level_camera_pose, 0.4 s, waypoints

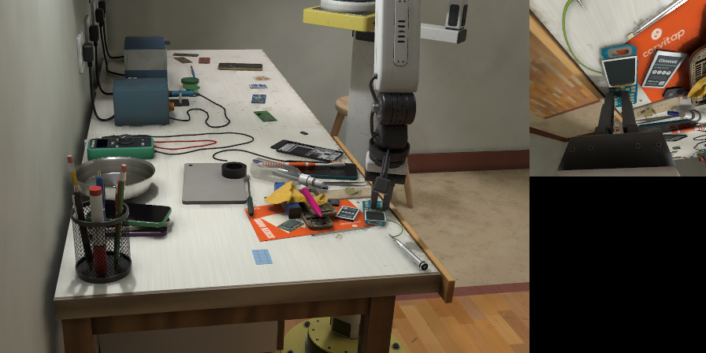R 222 502 1114, -2 98 18, -99 -4 11, 11. Camera 520, 1 38 92, 100 -3 0
R556626529498598518401496511011

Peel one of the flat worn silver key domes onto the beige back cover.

R555627529
